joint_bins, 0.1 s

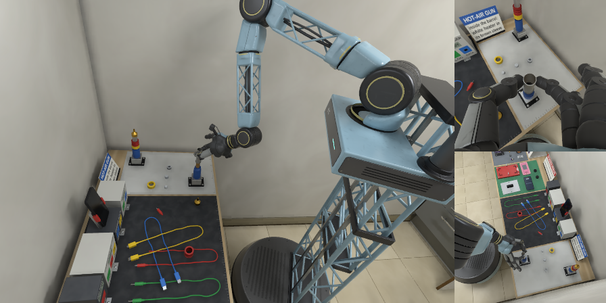R joints 27 75 18 130 5 -71 70, 621 -85 994, 72 -17 -67, -23 -97 0, 18, tips 0 -23 175, 30 95 176, 0 18 178, -30 95 176. Torso joints 867. Camera 399 788 1752, 9 -77 -63, -96 -24 16

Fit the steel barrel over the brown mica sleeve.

128 131 127 125 127 127 128 5 128 128 128 128 128 128 128 128 128 128 128 128 128
